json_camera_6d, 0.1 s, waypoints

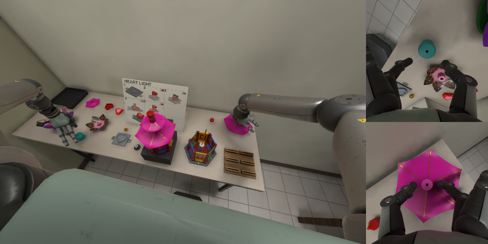R 386 -14 830, 39 16 91, 74 54 -41, 42, tips 0 -31 145, 23 103 129, 0 29 146, -23 102 129. L -662 51 746, 1 61 79, -42 -71 56, 62, tips 0 41 145, 23 -103 129, 0 -39 147, -23 -103 129. Base. Head 13 53. Camera 1497, 0 -59 -81
{"right": {"position": [0.386, -0.014, 0.830], "rotation": [0.552, -0.828, -0.093, 0.736, 0.537, -0.412], "gripper": 0.042, "thumb": [0.000, -0.031, 0.145], "index": [0.023, 0.103, 0.129], "middle": [0.000, 0.029, 0.146], "ring": [-0.023, 0.102, 0.129]}, "left": {"position": [-0.662, 0.051, 0.746], "rotation": [-0.907, 0.338, -0.252, -0.421, -0.714, 0.559], "gripper": 0.062, "thumb": [0.000, 0.041, 0.145], "index": [0.023, -0.103, 0.129], "middle": [0.000, -0.039, 0.147], "ring": [-0.023, -0.103, 0.129]}, "base": [0.000, 0.000, 0.000], "head": [0.224, 0.933]}

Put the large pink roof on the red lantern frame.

{"right": {"position": [0.386, -0.007, 0.840], "rotation": [0.558, -0.826, -0.082, 0.737, 0.538, -0.409], "gripper": 0.040, "thumb": [0.000, -0.028, 0.145], "index": [0.023, 0.102, 0.129], "middle": [0.000, 0.027, 0.146], "ring": [-0.023, 0.103, 0.130]}, "left": {"position": [-0.663, 0.051, 0.746], "rotation": [-0.907, 0.338, -0.252, -0.421, -0.715, 0.559], "gripper": 0.062, "thumb": [0.000, 0.040, 0.145], "index": [0.023, -0.103, 0.128], "middle": [0.000, -0.039, 0.147], "ring": [-0.023, -0.103, 0.128]}, "base": [0.000, 0.000, 0.000], "head": [0.224, 0.933]}
